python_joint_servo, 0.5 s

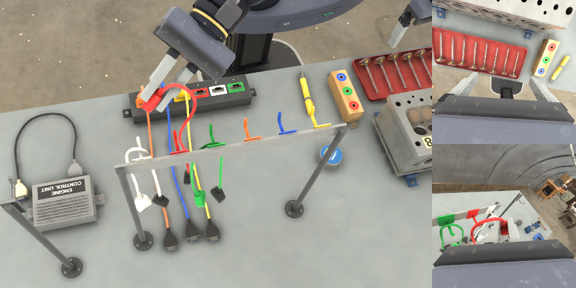R joints 7 23 -6 55 -69 55 22, 593 -576 410, 45 -78 -43, -55 -62 55, 15. L joints -28 28 -5 88 -17 73 30, 459 86 173, 0 0 -100, 0 -100 0, 110. Torso joints 490. Camera 951 -646 953, -42 21 -88, 35 94 5
right.servo_j([0.116, 0.402, -0.099, 0.962, -1.205, 0.958, 0.379])
right.gripper.move(0.015)
left.servo_j([-0.489, 0.483, -0.083, 1.543, -0.295, 1.274, 0.522])
left.gripper.move(0.110)
torso.move(0.490)

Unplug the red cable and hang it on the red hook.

right.servo_j([0.314, 0.537, 0.002, 0.720, -1.032, 0.733, 0.077])
right.gripper.move(0.000)
left.servo_j([-0.490, 0.482, -0.083, 1.545, -0.295, 1.274, 0.523])
